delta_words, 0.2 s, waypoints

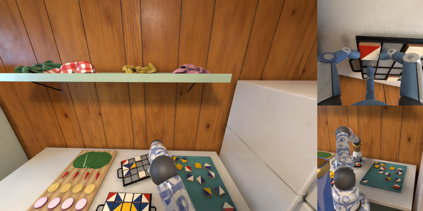R -30 733 634, -7 97 21, -99 -9 9, 40, tips 0 -34 134, 25 16 134, -18 11 130. Base. Camera 767, 0 35 94, 100 0 0

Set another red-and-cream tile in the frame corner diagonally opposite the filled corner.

R left 1 down 1 close 15t500506497i495492496m500500500 B500500500
